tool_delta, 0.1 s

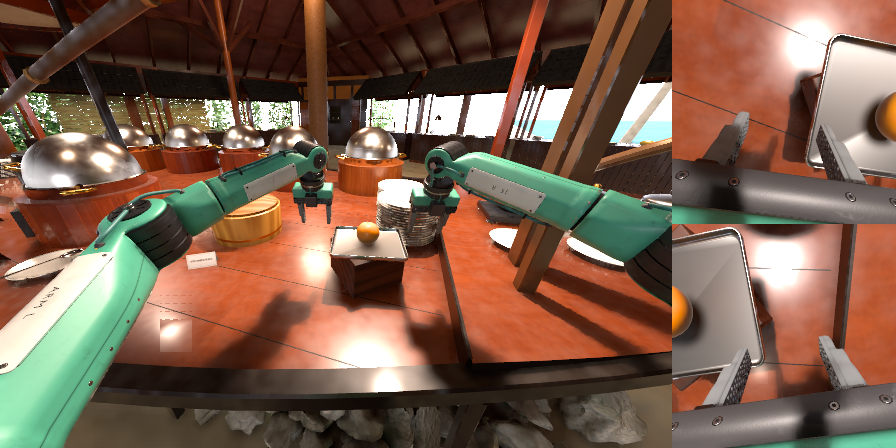R 257 290 582, 2 97 26, 100 0 -9, 70. L -63 293 651, 3 97 26, 100 0 -10, 70. Camera 522, 0 43 90, 100 0 0

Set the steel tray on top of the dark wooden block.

done
